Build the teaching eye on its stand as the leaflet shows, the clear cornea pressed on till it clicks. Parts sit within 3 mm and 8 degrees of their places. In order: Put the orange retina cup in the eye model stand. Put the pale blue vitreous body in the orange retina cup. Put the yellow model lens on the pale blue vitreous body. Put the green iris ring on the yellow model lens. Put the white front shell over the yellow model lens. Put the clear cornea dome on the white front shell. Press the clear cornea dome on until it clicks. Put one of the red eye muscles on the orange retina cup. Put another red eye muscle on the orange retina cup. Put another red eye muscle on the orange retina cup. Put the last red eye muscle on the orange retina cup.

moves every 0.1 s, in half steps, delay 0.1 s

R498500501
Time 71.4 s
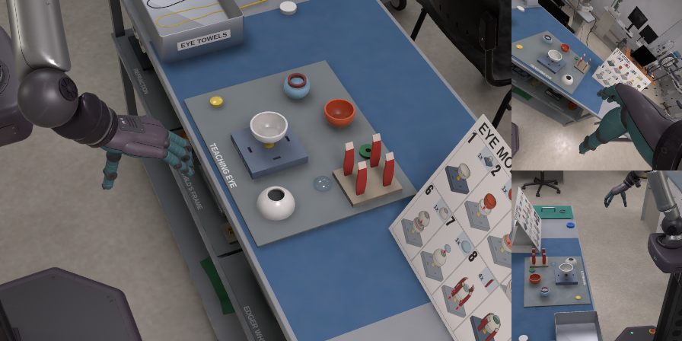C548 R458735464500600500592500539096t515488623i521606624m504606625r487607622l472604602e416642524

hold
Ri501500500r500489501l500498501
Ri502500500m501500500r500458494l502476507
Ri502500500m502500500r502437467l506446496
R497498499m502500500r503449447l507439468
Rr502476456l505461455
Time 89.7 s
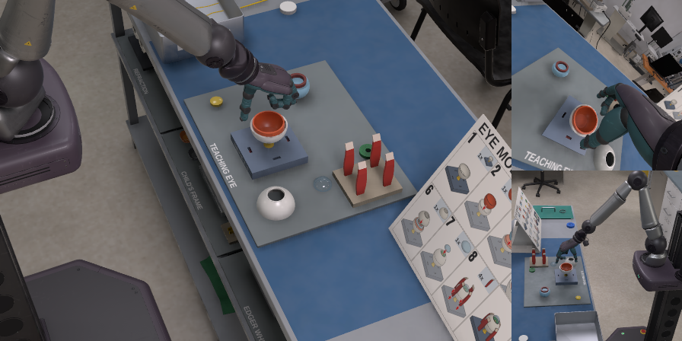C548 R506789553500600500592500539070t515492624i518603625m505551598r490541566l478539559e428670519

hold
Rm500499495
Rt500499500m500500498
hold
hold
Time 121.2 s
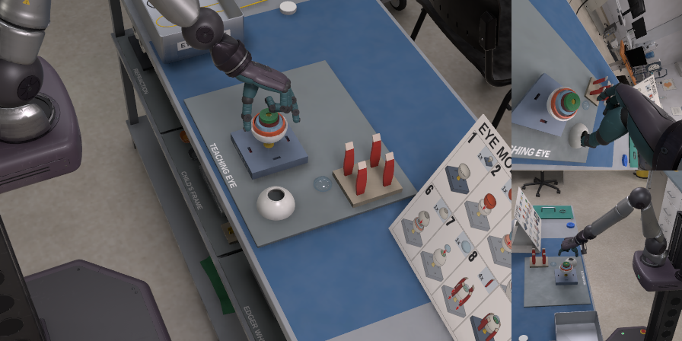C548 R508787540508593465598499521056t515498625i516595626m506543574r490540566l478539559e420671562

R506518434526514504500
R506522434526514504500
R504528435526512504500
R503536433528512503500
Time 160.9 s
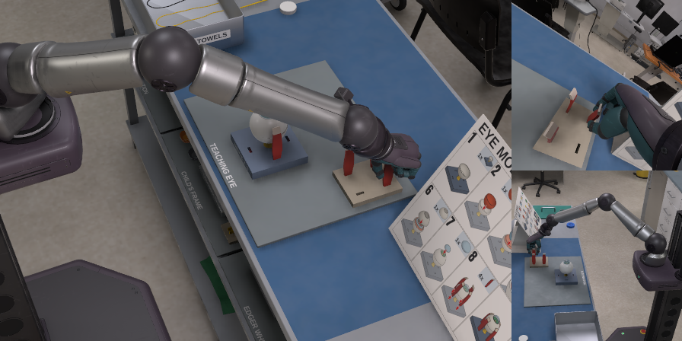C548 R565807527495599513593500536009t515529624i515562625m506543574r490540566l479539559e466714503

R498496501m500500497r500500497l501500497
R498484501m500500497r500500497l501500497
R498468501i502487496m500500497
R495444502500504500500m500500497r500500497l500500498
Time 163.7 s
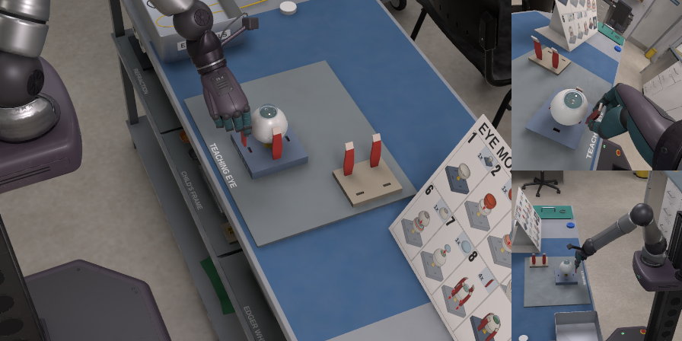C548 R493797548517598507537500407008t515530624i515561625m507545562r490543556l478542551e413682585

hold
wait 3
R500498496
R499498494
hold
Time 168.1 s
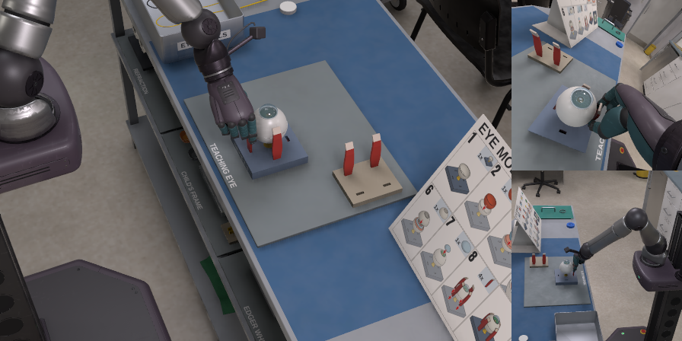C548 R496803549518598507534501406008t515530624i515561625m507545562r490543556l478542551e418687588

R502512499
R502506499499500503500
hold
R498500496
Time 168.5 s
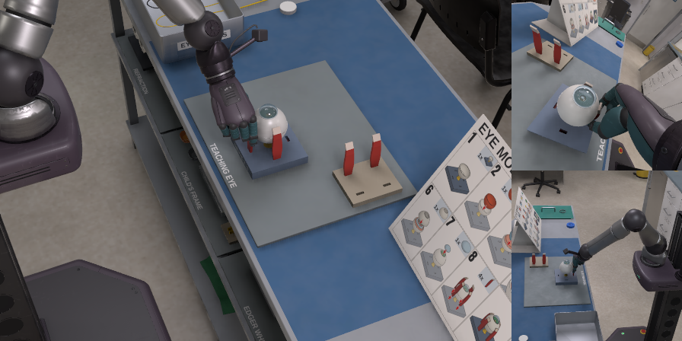C548 R496804549516599506534500406008t516531624i515561625m507545562r490543556l478542551e420688589

hold
hold
Rt501506498i501493498
Rt499500500i500499500
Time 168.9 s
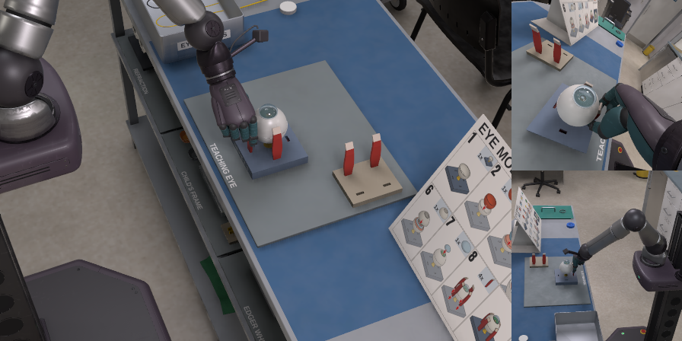C548 R496804549516599506534500406008t516531624i515561625m507545562r490543556l478542551e420688589

Rt500498500i500502500
Rt500496500i500504500
Rt500493500i500509500m500500502r500499502l500499501
Rm500497504r500496504l501497503
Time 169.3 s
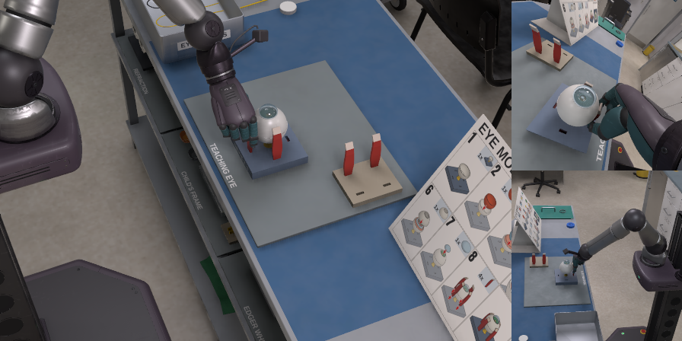C548 R496804549516599506534500406013t515527624i515564625m507545562r490543556l478542551e420688589

Rm500498507r500499505l501498505
Rt500499500m499498508r500499503
R498486496m499500506r500501504l500500502
R497466497m500501504l500501503
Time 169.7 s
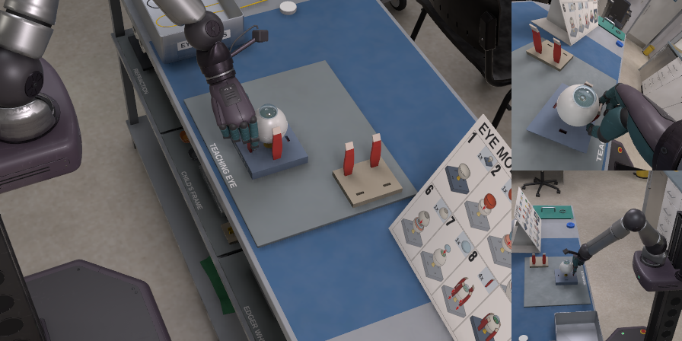C548 R496804549516599506534500406020t515522624i515571626m506543571r490541561l479539555e420688589

R493436494m500501502r500501503e466452463
R490406493500498500500m500501502r500500502l500500503e449434444
R508396488500484500500
R542408481500462500500m500500501r500499501
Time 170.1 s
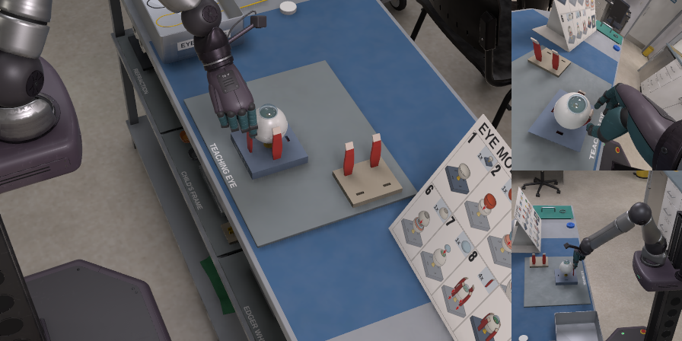C548 R495793548516599506535500406020t515522624i515572626m506544574r490542564l478540559e415681584

R572432475500442500500r500499501l501500501
R586454472500430500500
R584470473500426500500r500499501
R579480476500424500500
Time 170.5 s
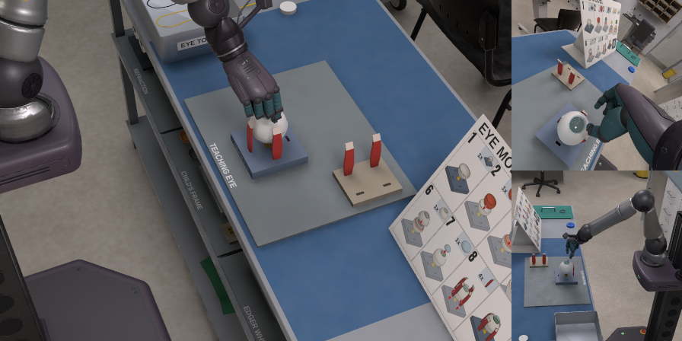C548 R507782545512599511564501423020t515522624i515572626m506543574r490541565l479539560e415672570

R573484478499428498500e553482389
R566486481499434498500e551490388
R561490484499440498500e548496387
R557492486499444498500e547504379
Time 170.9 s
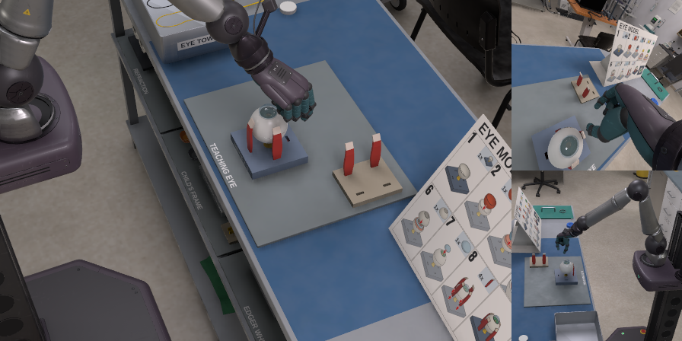C548 R519780542506599514589501455020t515522624i515572626m506543574r490540566l479539560e424669551

R556496484499444498500e546512372
R556496484500444500500e546522368
R563500483500438500500e553538358
R573504483502432499500
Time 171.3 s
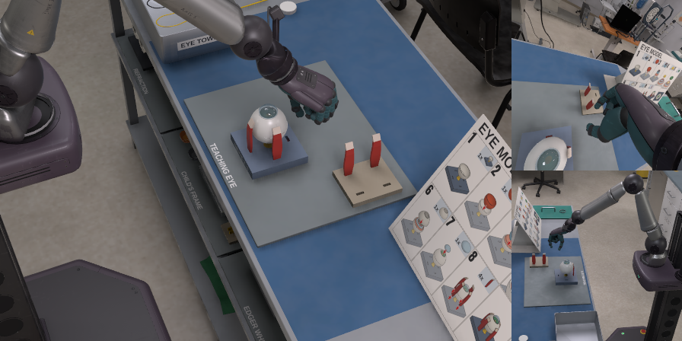C548 R528779539501599514599501486020t515522624i515572626m506543574r490540566l479539560e431670531

R583514480502428499500
R587524479504430498500
R568538481503444497500
R543550488501460497500
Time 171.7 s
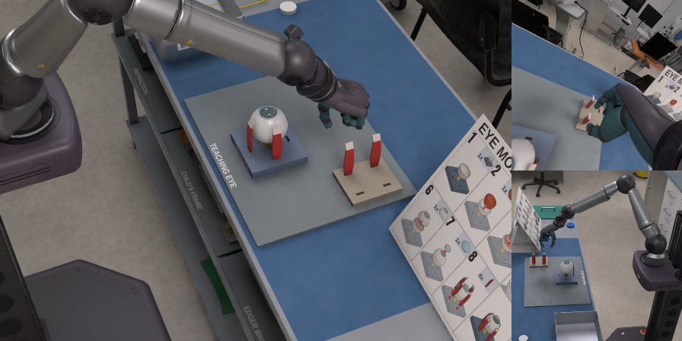C548 R542782536495599513596501526020t515522624i515572626m506543574r490540566l479539560e443683506

R517542494
R504524500500490500500
hold
hold
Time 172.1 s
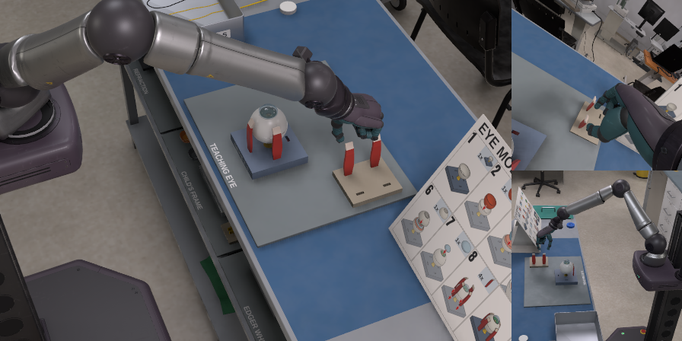C548 R546788535494599513592500539020t515522624i515572626m506543574r490540566l479539560e450694497

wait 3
R497498503
hold
R497498503
hold
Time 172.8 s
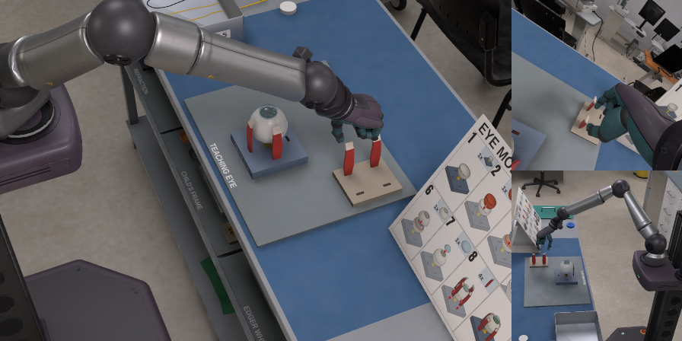C548 R546789535494599513592500539020t515522624i515572626m506543574r490540566l479539560e450694497

hold
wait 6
R497516499500502500500
R497534497499504498500
R497556497
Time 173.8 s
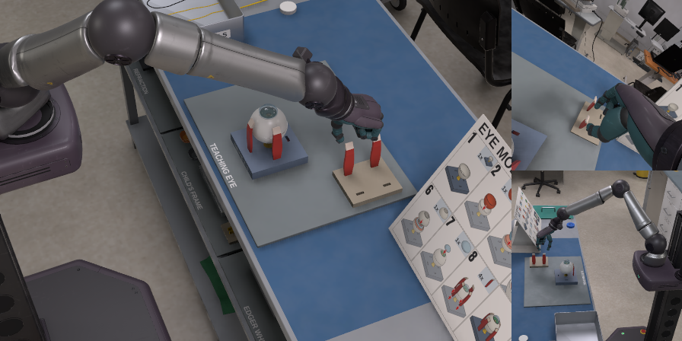C548 R546790535494599513592500539020t515522624i515572626m506543574r490540566l479539560e450694497

R498566496
R499568498
R499562498
R497548499
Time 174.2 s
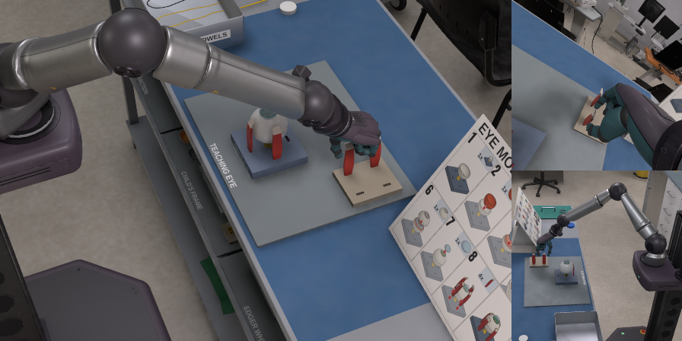C548 R546801535495599512593500538020t515522624i515572626m506543574r490540566l479539560e453699496

R497536499
R498520501
R498510501
hold
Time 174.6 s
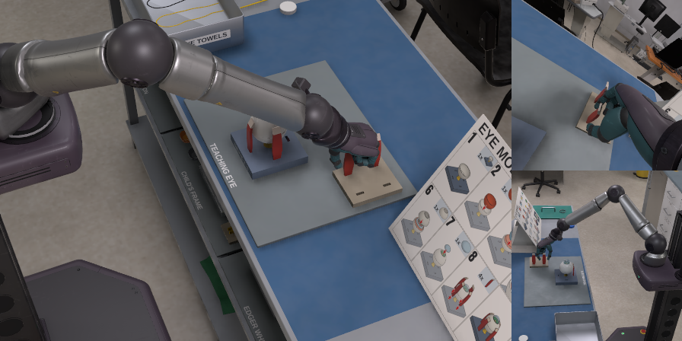C548 R546807534495599513593500537020t515522624i515572626m506543574r490540566l479539560e456703495

hold
hold
Rt500504500i500495500
hold
Rt500504500i500495500
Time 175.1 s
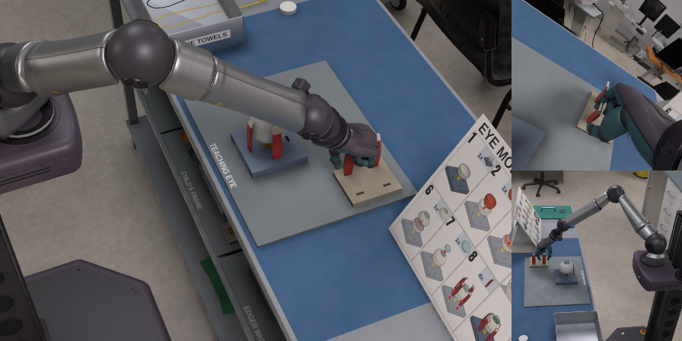C548 R546807534495599512593500537017t515524624i515570626m506543574r490540566l479539560e456704495

Rt500503500i500494500
Rt500503500i500494500
Rt500503500i500494500
Rt500504500i501494500
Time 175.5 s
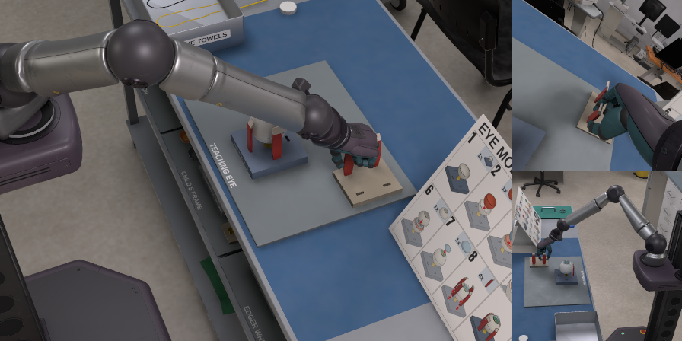C548 R546807534495599512593500537010t515528624i516563626m506544574r490540566l479539560e456704495

Rt500501500i500497499
Rt500506499i501493498m500500499r500500499l500500499
Rt501511497i502488496m500500497r500500497l500500497
R498496501t501515495i502486495
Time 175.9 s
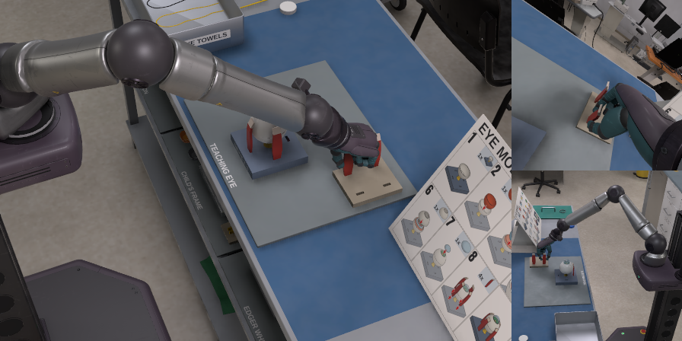C548 R546807534495599512593500537009t515528625i516560626m506544574r490540565l479539559e456704495

R498484501i502487495m500500497r500500497l501500497
R496468502t501515496i502485495m500500497r500500497l501501498
R490452507502488499500m500500497r500500497l501501498
R484442514503476501500m500500497r500500497l500500498
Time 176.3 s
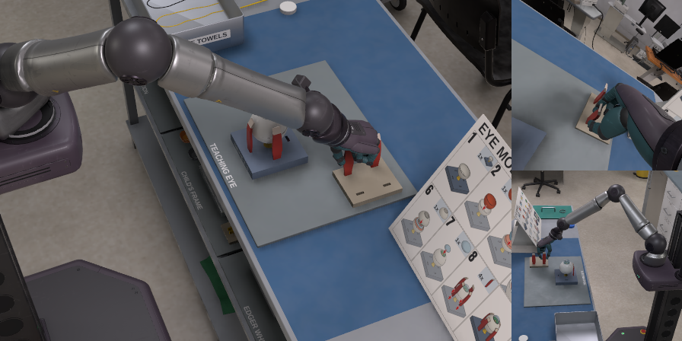C548 R546804535495599512593500538007t515529624i516560625m506544570r490540561l479540556e455702495

R472446526503456501500
R463456534501438502500m500500497r500501497l500500498
R457470541501428502500
R455478542503422501500
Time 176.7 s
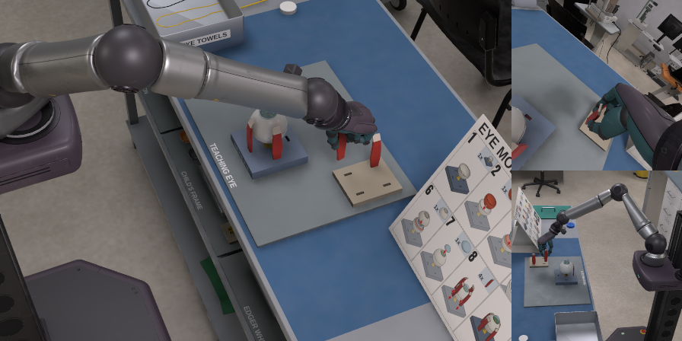C548 R542796539491599511579500561008t515529624i516560626m507544567r491540558l479540553e452702490

R457482541503420501500m500500497r499501499l500501498
R457486541503420501500
R459488540502420504500
R457492541502420504500t502515496m500501499r500501499l500501499
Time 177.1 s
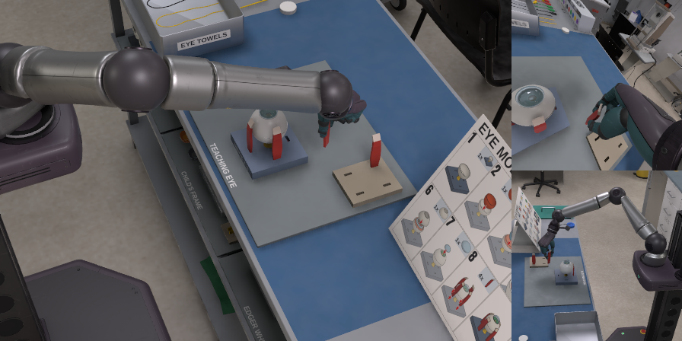C548 R534793546486599507543500590008t515529624i516560626m507544564r490541557l478541551e455710487

R455494542502420504500
R452496544502422504500
R450500544499424503500
R448504545499428503500
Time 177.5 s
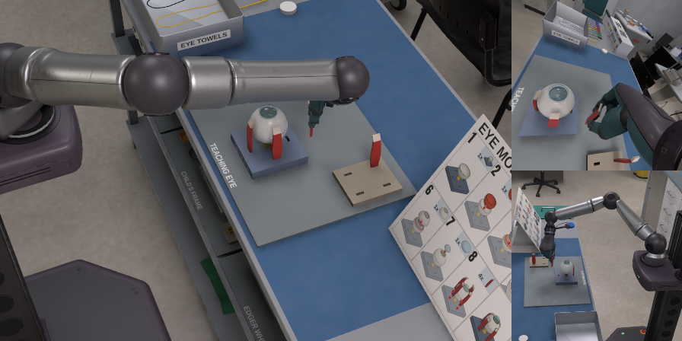C548 R527793553483599500498499600008t515529624i516560626m507545563r490542556l478542551e461716492

R453516536499440503500
R461524526501458502500
R475522513501476502500
hold
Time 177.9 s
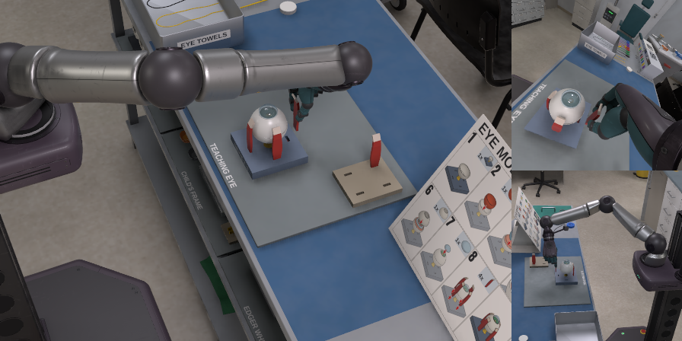C548 R520796558483598494465499594008t515529624i516560626m507545563r490542556l478542551e466719498

hold
hold
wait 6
R493506499497500499500
R488512497496500500500
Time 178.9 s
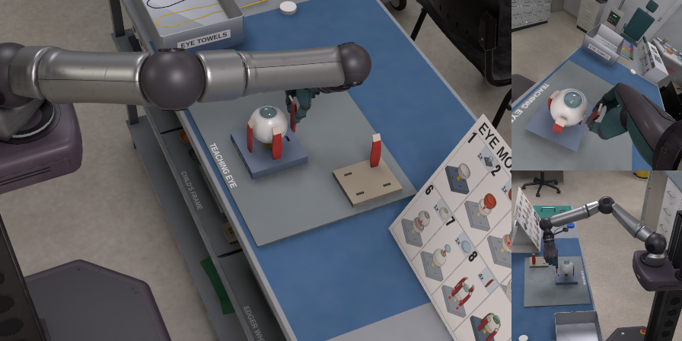C548 R519797559482598494463499593008t515529624i516560626m507545563r490542556l478542551e467721499

R485516496496502500500
R486516498
R490514498e501510493
R494512501
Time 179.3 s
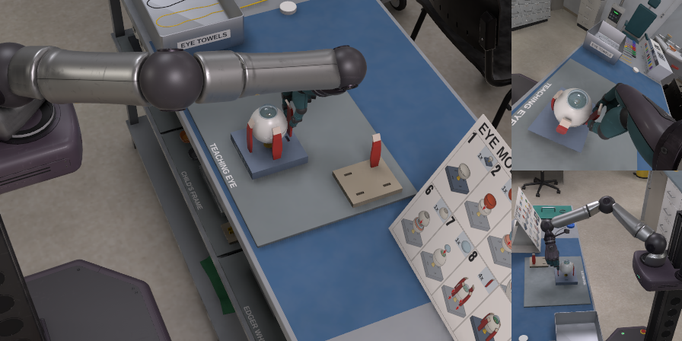C548 R517799558482598492464501593008t515529624i516560626m507545563r490542556l478542551e466720498

hold
hold
hold
R497500499
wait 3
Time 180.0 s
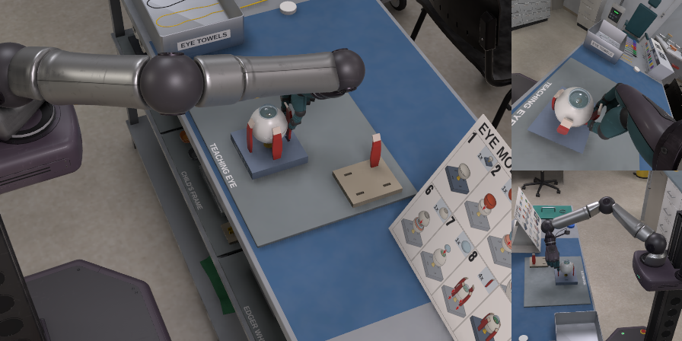C548 R517801558482598492464501593008t515529624i516560626m507545563r490542556l478542551e466721498

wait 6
R496502500
R496504500
R497506499
R497506499
R498508501
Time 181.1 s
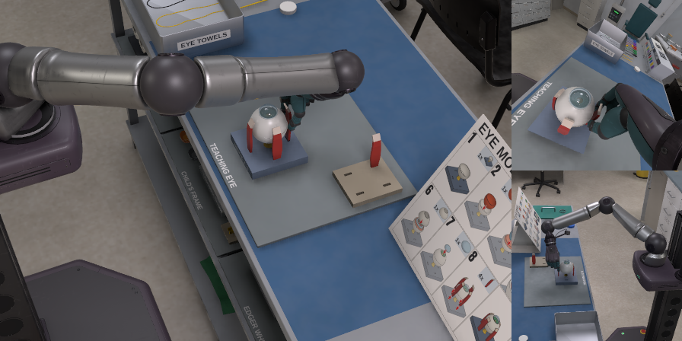C548 R516802558482598492464501593008t515529624i516560626m507545563r490542556l478542551e466722497

R498506501
R498502501498500501500
hold
hold
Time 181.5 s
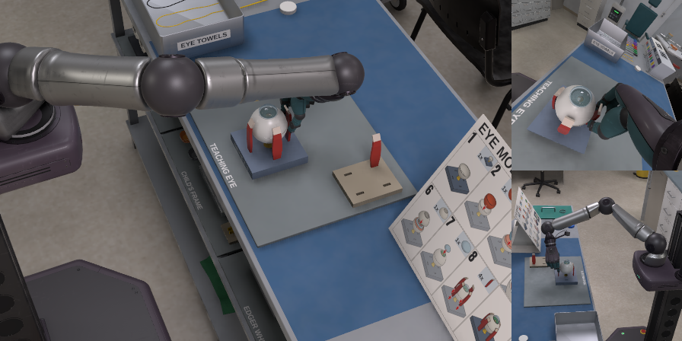C548 R516803558482598492464501593008t515529624i516560626m507545563r490542556l478542551e466722498

hold
R496506500501500497500
R495512498503500497500
R495512498503500497500
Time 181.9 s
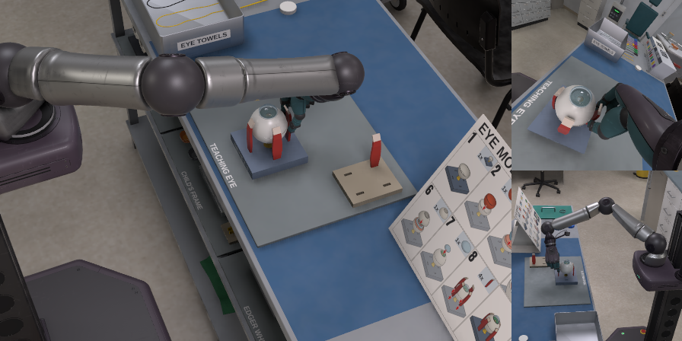C548 R516803558482598491464502593008t515529624i516560626m507545563r490542556l478542551e467722498

hold
hold
hold
Rt501512497i502489497r500501500
Rt500504499i500496499
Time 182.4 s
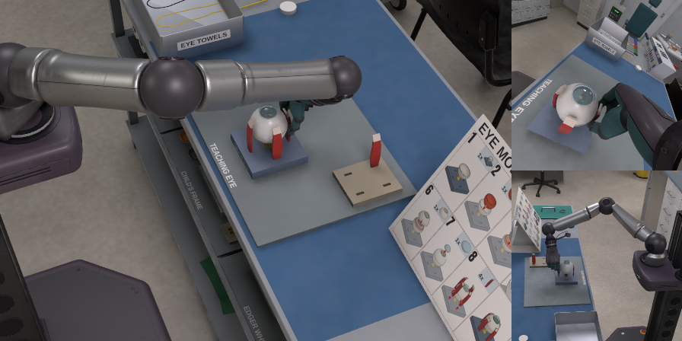C548 R516805558484598493464501593008t515529624i516560626m507545563r490542556l478542551e466723497

Rt500499500i500501500r500499500
Rt500496500i500503500r500499500
Rt500495500i499505500
Rt500491500i499511499m500498503r500499504l500498504
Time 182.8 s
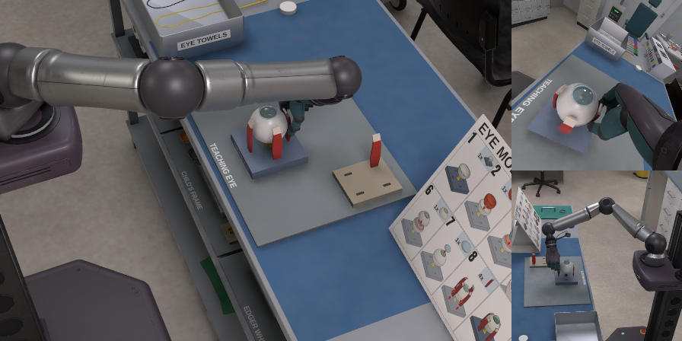C548 R516805558484598493464501593012t515527624i515563626m507545563r490542556l478542551e466723497

Rt500496500i500508499m500499504l500499503
Rm500499508r500499507l501498506
R498494501t500501500i500501500m500499507
R501474502m500500506r500500504l500500503
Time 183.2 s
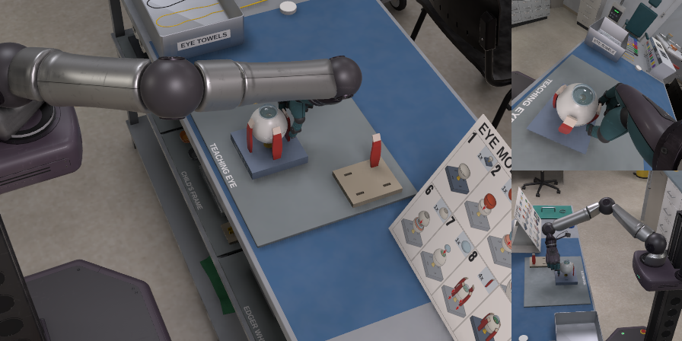C548 R516805558484598493464501593021t515521624i515571625m507543569r490540562l478540556e466723497

R503448503499502498500r500500502l500500502
R510414502499506498500r500500502l500500502
R520394500500514500500m499500501
R543402488502536499500
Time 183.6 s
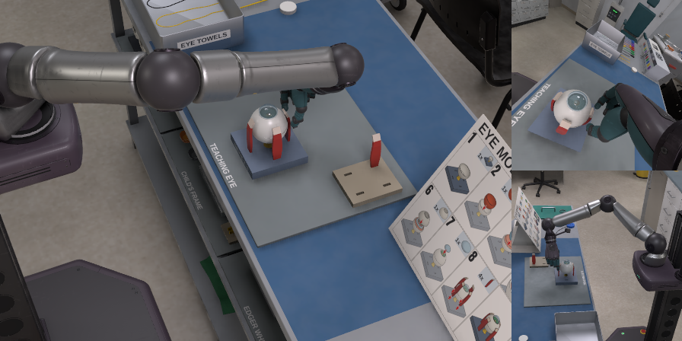C548 R517795558484598493465502594021t515522624i515572625m507543573r490540565l478539559e465719497

R564428476501558497500
R575458467501574497500
R574474465501578497500e480484476
R570484466501580497500
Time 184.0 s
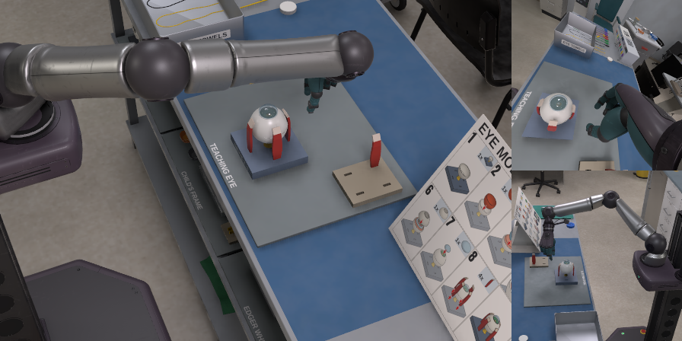C548 R528784555483599498498501600020t515522624i515572625m506543574r490540566l478539559e462712496

R566490466501582497500
R564494467500582496500
R563494470500582496500
R565496469498582496500
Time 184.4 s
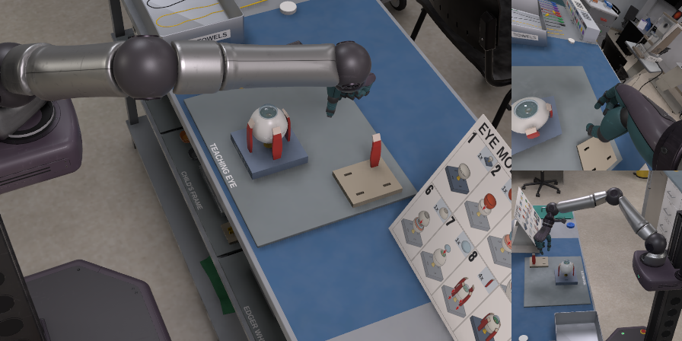C548 R540782549485599506544501590020t515522624i515572625m506543574r490540566l478539559e458709493

R567500468498582496500
R570506466498580496500
R572514466498574496500
R560526473498558496500
